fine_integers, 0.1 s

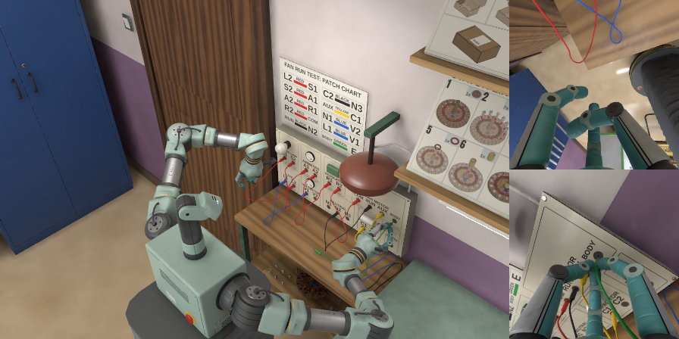R 682 -219 223, 99 2 11, 11 0 -99, 6, tips 0 -7 146, 12 8 146, -9 7 146. L 497 319 228, -2 26 -97, 11 -96 -26, 28, tips 0 -28 102, 17 -9 146, -16 -10 146. Base. Camera -454 -900 1551, 49 60 -63, 74 -67 -7
68155,-21858,22290,-11369,11120,-12471,611,0,-723,14575,1209,781,14604,-878,748,14615,49687,31935,22821,-28766,-1632,116,2797,0,-2789,10221,1678,-941,14641,-1623,-955,14629,0,0,0

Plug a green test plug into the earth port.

69362,-21813,22279,-11180,10873,-12557,448,200,177,14075,-1361,-25,12929,1478,-278,13009,49666,31945,22841,-28767,-1634,114,2798,0,-2794,10214,1752,-984,14673,-1612,-1017,14638,-4,-9,-2
